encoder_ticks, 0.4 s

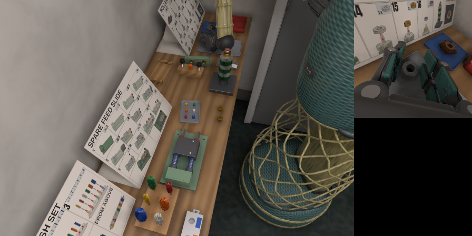R joints 120 51 -2 133 -150 -90 -9, 454 -596 48, 28 -83 -49, -95 -32 0, 38. Torso joints 707. Base. Camera 694 617 1021, -2 -58 -82, -99 11 -5
3417,2631,2025,3557,345,1019,1947,38,707,0,0,2048

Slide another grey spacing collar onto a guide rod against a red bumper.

3403,2630,2030,3550,340,1022,1953,38,707,0,0,2048
